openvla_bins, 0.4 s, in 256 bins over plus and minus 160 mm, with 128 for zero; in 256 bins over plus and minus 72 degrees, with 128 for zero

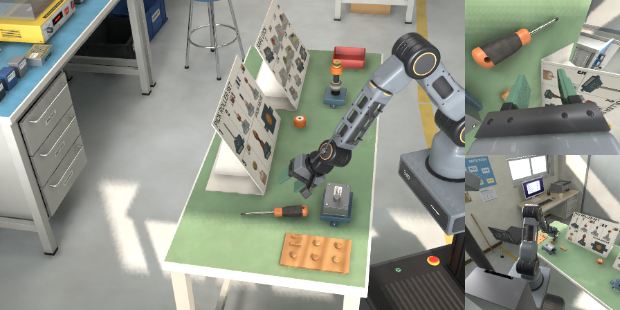R 172 80 1866, -60 45 66, -79 -45 -41, 50. Base. Camera 2142, -5 -79 -61

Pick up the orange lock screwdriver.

123 139 125 154 98 96 136 128 128 128
